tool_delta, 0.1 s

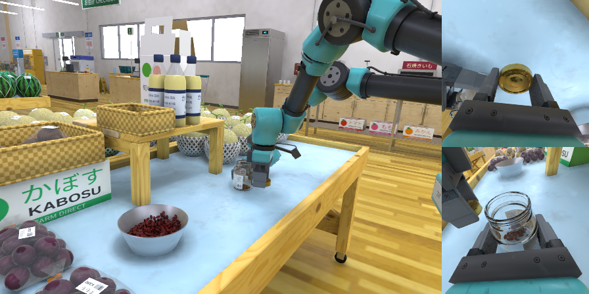R 96 360 996, -56 19 -80, -82 0 57, 69. L 142 334 899, 0 100 -1, -28 0 -96, 58. Camera 403, 1 25 97, 100 -4 0

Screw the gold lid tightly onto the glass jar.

R500500500500500500490 L495496463500500471490
